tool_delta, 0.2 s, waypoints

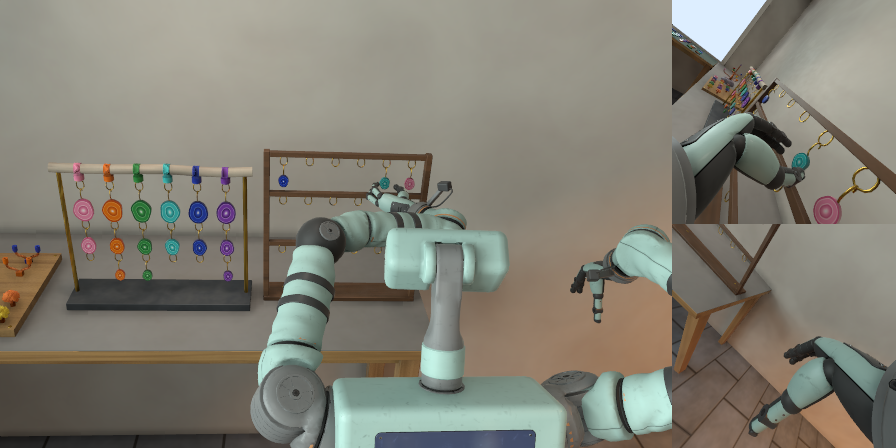R 531 683 1016, 0 100 0, -8 0 100, 81, tips 13 -10 103, 18 89 104, 3 90 105. L 147 582 1290, -8 0 100, 100 0 8, 31, tips 13 -17 104, 18 -62 106, 3 -61 105. Base. Camera 1707, 3 47 88, 100 -6 0

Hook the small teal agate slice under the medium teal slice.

R500500500500500500500 L500501511499500499500t500500500i500500500m500500500 B500500500
